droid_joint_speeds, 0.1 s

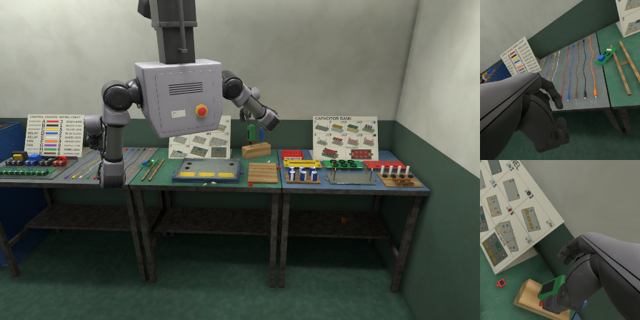R joints 14 49 93 42 -69 7, 533 -557 1039, 0 -5 -100, 100 -8 1, 71, tips 15 5 125, 25 92 126, 5 91 125, -15 90 122, -37 90 109. L joints 2 12 125 10 -89 6, 459 308 1007, 0 0 -100, -100 0 0, 6, tips 16 -31 108, 22 -61 109, 5 -43 74, -11 -40 66, -27 -38 60. Torso joints 552. Base. Camera -1151 313 1599, 82 -40 -40, -45 -90 -1

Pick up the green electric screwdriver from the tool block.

[0.53, -0.05, -0.83, 0.51, -0.08, -0.98, 0.30, 0.001, 0.049, 0.000, 0.001, -0.027, 0.000, 0.000, 0.000, 0.000, 0.000, 0.000, 0.000, 0.000, 0.000, 0.000, 0.00, 0.00, 0.00, 0.00, 0.00, 0.00, 0.94, 0.000, 0.000, 0.000, 0.000, 0.000, 0.000, 0.000, 0.000, 0.000, 0.000, 0.000, 0.000, 0.000, 0.000, 0.000, 0.000, 0.000, 0.000, 0.00]
